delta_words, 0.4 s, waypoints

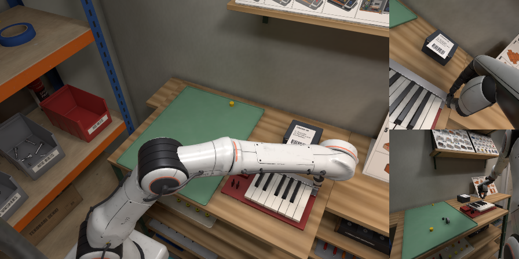R 340 842 556, 0 100 -2, 53 2 85, 3, tips 22 48 176, 23 81 178, 9 64 89, -15 60 80, -31 60 72. Base. Camera 1801, -6 71 70, 100 9 0

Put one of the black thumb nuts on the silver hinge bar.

R down 10 tipleft 1 close 3t501510497i502490497m500500500r500500500l501500500 B500500500
